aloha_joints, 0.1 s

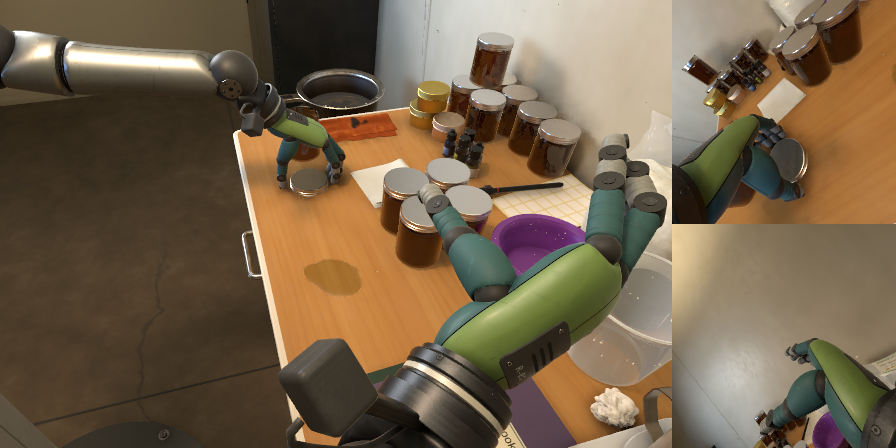R joints -7 42 -11 100 26 24 89, 539 -277 1000, 55 83 9, 75 -54 38, 96, tips 15 -12 123, 21 106 124, 4 106 125, -13 107 122, -28 104 102. L joints 22 19 -33 75 21 -48 9, 588 157 694, 1 0 -100, -96 30 -1, 76, tips 15 -1 125, 21 -92 126, 4 -92 125, -12 -91 121, -27 -92 108. Camera 314 -427 1181, 36 64 -68, 87 -49 1
[0.378, 0.331, -0.571, 1.306, 0.373, -0.837, 0.165, 0.79, 0.015, -0.001, 0.125, 0.021, -0.092, 0.126, 0.004, -0.092, 0.125, -0.012, -0.091, 0.121, -0.027, -0.092, 0.108, -0.115, 0.731, -0.186, 1.753, 0.452, 0.419, 1.548, 1.00, 0.015, -0.012, 0.123, 0.021, 0.106, 0.124, 0.004, 0.106, 0.125, -0.013, 0.107, 0.122, -0.028, 0.104, 0.102]

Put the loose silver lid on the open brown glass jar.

[0.379, 0.330, -0.572, 1.304, 0.373, -0.838, 0.165, 0.51, 0.015, -0.011, 0.125, 0.021, -0.082, 0.126, 0.004, -0.080, 0.125, -0.012, -0.079, 0.121, -0.027, -0.081, 0.109, -0.115, 0.731, -0.187, 1.753, 0.451, 0.419, 1.548, 1.00, 0.015, -0.012, 0.123, 0.021, 0.106, 0.124, 0.004, 0.106, 0.125, -0.013, 0.107, 0.122, -0.028, 0.104, 0.102]
